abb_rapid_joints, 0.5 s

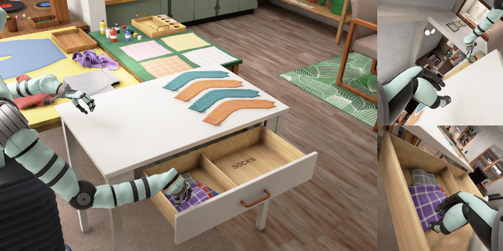R joints 29 28 8 62 68 -72 -24, 569 -378 775, 1 0 -100, 89 45 1, 24, tips 13 21 104, 17 58 105, 3 58 105. L joints 5 44 -17 128 -131 41 153, 421 135 953, 38 -43 -82, -53 63 -57, 22, tips 13 -22 104, 18 -56 105, 4 -56 105. Torso joints 288. Base. Camera -36 -1324 1853, 46 70 -55, 84 -54 2
T_ROB_R: MoveAbsJ [28.7,27.8,7.8,62.3,68.1,-72.1,-23.7], vmax, fine, tool0;
T_ROB_R: g_MoveTo 24.0;
T_ROB_R: Set_thumb [13.0,21.2,104.4];
T_ROB_R: Set_index [17.5,57.7,105.0];
T_ROB_R: Set_middle [3.1,58.0,105.0];
T_ROB_L: MoveAbsJ [5.1,44.4,-16.9,128.2,-131.2,41.2,153.2], vmax, fine, tool0;
T_ROB_L: g_MoveTo 22.2;
T_ROB_L: Set_thumb [12.8,-21.5,104.5];
T_ROB_L: Set_index [18.0,-56.3,105.2];
T_ROB_L: Set_middle [3.6,-56.4,105.1];
Set_torso [287.7];
Set_base [0.0,0.0,0.0];

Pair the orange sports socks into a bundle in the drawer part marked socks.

T_ROB_R: MoveAbsJ [27.3,30.0,8.6,70.7,71.0,-78.3,-17.0], vmax, fine, tool0;
T_ROB_R: Set_thumb [13.0,21.3,104.4];
T_ROB_R: Set_index [17.5,58.2,104.8];
T_ROB_R: Set_middle [3.2,57.8,105.0];
T_ROB_L: Set_thumb [12.6,-21.1,104.4];
T_ROB_L: Set_index [18.1,-56.1,105.1];
